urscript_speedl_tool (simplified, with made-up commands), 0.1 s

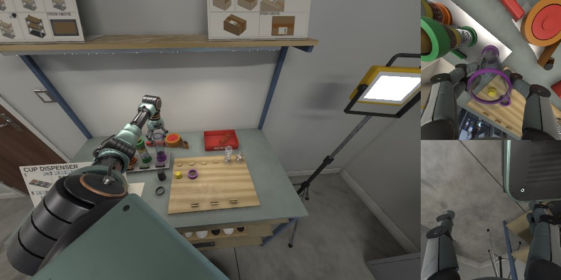R 241 1058 -225, 11 99 9, -79 4 61, 126, tips 0 -75 146, 12 74 147, -12 74 147. L -309 575 609, -9 99 -9, 75 13 65, 42, tips 0 30 145, 12 -29 146, -12 -30 146. Base. Head 35 43. Camera 1599, 0 69 73, 100 0 0

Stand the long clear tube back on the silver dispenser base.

right: speedl(in_tool([0.000, 0.000, 0.000, 0.00, 0.00, 0.00]), a=5)
right: rq_move(0)
right: set_thumb([0.000, 0.000, 0.000])
right: set_index([0.000, 0.000, 0.000])
right: set_middle([0.000, 0.000, 0.000])
left: speedl(in_tool([-0.001, -0.034, 0.009, -0.22, -0.02, 0.00]), a=5)
left: rq_move(199)
left: set_thumb([0.000, 0.000, 0.000])
left: set_index([0.000, 0.000, 0.000])
left: set_middle([0.000, 0.000, 0.000])
set_base([0.000, 0.000, 0.00])
set_head([0.00, 0.00])
